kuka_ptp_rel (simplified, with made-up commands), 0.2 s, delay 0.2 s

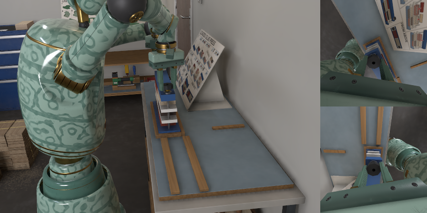R joints 159 35 -127 126 149 -80 168, 402 -155 199, -1 0 -100, -97 -25 1, 34. L joints 104 29 -65 121 159 -144 -159, 407 102 202, 0 0 -100, 76 -65 0, 34. Torso joints 198. Base. Camera 279 -1198 572, 8 92 -39, 99 -11 -5

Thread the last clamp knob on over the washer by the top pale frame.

R: PTP_REL {A1 0.04, A2 0.09, A3 -0.03, A4 0.08, A5 -0.03, A6 0.01, A7 -0.01}
R: GRIP(46.1)
L: PTP_REL {A1 0.03, A2 0.10, A3 -0.01, A4 0.11, A5 0.04, A6 0.02, A7 0.01}
L: GRIP(46.1)
